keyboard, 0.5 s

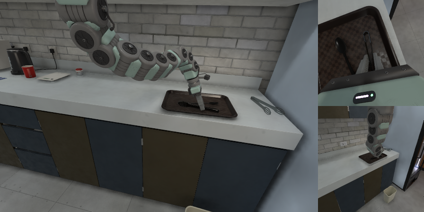R 276 416 809, 42 90 -12, -27 0 -96, 20. Base. Camera 438, 2 46 89, 100 -4 0

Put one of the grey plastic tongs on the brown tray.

> a1 w1 z43
